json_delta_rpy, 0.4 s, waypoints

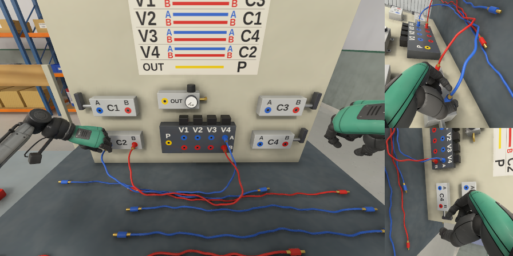R 431 -337 300, 37 -49 -79, 80 60 0, 11, tips 15 29 125, 16 65 125, 6 44 74, -10 40 66, -21 39 59. L 654 342 132, 56 0 -83, 0 100 0, 10, tips 15 -29 124, 15 -65 126, 7 -44 70, -10 -40 65, -21 -39 58. Base. Head 0 22. Camera 139 0 500, 89 0 -46, 0 -100 0

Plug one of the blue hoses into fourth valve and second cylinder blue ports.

{"right": {"position": {"x": -0.4, "y": 0.2, "z": 0.2}, "thumb": {"thumb_x": -0.1, "thumb_y": 0.1, "thumb_z": 0.0}, "index": {"index_x": -0.6, "index_y": 0.0, "index_z": 0.2}, "middle": {"middle_x": 0.0, "middle_y": -0.1, "middle_z": 0.0}, "ring": {"ring_x": 0.0, "ring_y": 0.1, "ring_z": -0.1}, "little": {"little_x": -0.6, "little_y": 0.0, "little_z": 0.1}}, "left": {"position": {"x": 0.1, "y": -1.3, "z": 2.1}, "grip": 0.02, "thumb": {"thumb_x": 0.1, "thumb_y": -5.6, "thumb_z": 0.0}, "index": {"index_x": 1.2, "index_y": 6.4, "index_z": 0.0}, "middle": {"middle_x": -0.8, "middle_y": 0.0, "middle_z": 3.6}, "ring": {"ring_x": 0.0, "ring_y": -0.7, "ring_z": 1.5}, "little": {"little_x": -0.1, "little_y": -0.1, "little_z": 1.5}}, "base": {"forward": 0.1, "left": 0.0, "turn_left": 0.0}}
